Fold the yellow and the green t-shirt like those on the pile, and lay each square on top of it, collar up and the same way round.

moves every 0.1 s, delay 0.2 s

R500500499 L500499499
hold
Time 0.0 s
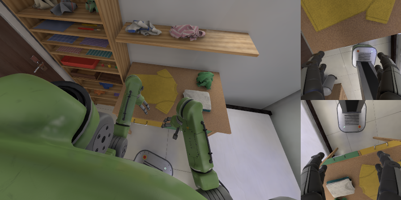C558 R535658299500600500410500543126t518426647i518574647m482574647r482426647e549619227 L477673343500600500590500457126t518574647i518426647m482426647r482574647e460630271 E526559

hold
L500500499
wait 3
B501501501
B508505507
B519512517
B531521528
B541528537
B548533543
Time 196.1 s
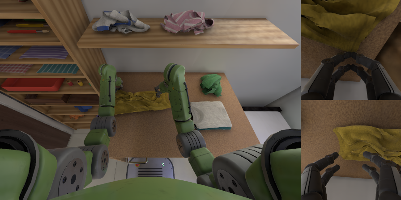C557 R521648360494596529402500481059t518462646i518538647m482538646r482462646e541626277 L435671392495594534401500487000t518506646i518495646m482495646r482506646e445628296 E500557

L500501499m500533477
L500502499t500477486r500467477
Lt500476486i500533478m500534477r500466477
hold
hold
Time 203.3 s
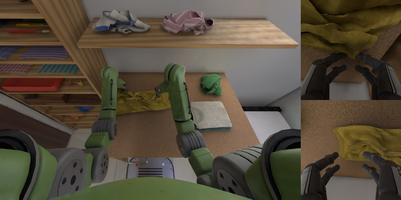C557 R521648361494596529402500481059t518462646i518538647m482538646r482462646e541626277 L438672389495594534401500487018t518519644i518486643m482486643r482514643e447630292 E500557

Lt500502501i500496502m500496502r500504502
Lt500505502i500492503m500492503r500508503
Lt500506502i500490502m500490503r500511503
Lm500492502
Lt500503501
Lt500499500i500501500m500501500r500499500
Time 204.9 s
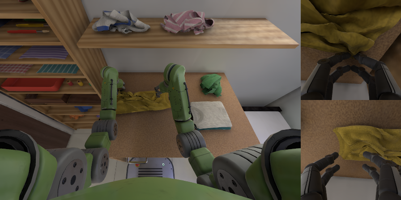C557 R521648361494596529402500481059t518462646i518538647m482538646r482462646e541626277 L438672389495594534401500487002t518511644i518493643m482494643r482507643e447630292 E500557

Lt500490496i500514494m500513494r500487494
Lt500487494i500517491m500516492r500484492
Lt500481490i500525485m500524486r500476486
Lt500480490i500526485m500525485r500475485
Li500526484m500525485r500475485
Lt500480489i500527484
Lr500474485
Lm500526484
Lt500479489r500474484
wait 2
L500497498501500500500i500528483
L500495498502500500500
L500494498502500500500
L501494498502500500500
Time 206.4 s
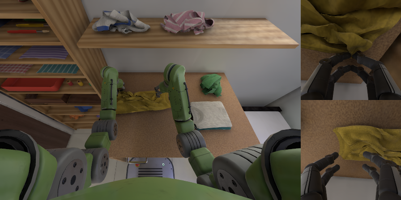C557 R521648361494596529402500481059t518462646i518538647m482538646r482462646e541626277 L438671389495594535401500487000t519509645i518493643m482495643r482505643e447631292 E500557

L501494498
L501493498502500500500
L500493498
L500494498502500500500m500527483
hold
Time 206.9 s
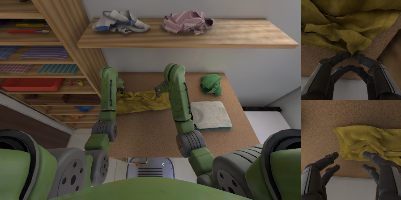C557 R521648360494596529402500481059t518462646i518538647m482538646r482462646e541626277 L438669388495593538401500487000t519509645i518493643m482495643r482505643e447631290 E500557

L501497498
Lr500473483
hold
hold
L501496497t500478488
L501494496
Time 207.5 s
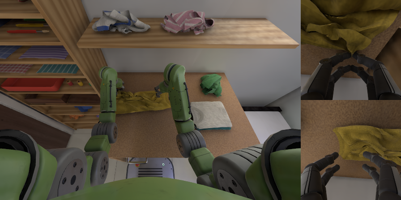C557 R521648360494596529402500481059t518462646i518538647m482538646r482462646e541626277 L438668388495592539401500487000t519509645i518494644m482495643r482505643e447631289 E500557

L501493496i500528482
L501493496
L502492495i500529482
L502491495
L502490494
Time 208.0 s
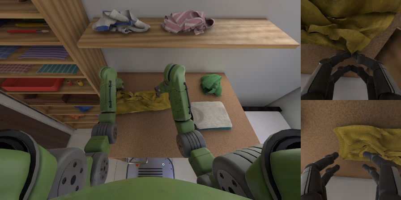C557 R521648360494596529402500481059t518462646i518538647m482538646r482462646e542626276 L439666386495592539401500487000t519509645i518494644m482495643r482505643e447631288 E500557

L501491495m500528483
L501492496t500477487
hold
Li500528481r500472483
hold
